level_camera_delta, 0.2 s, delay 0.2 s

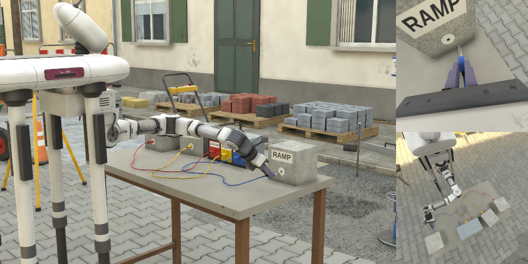R 283 581 1961, 63 71 32, 45 0 -89, 12. Base. Camera 1440, 0 20 98, 100 1 0

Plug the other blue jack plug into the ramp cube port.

R506501506500470500488 B500500500
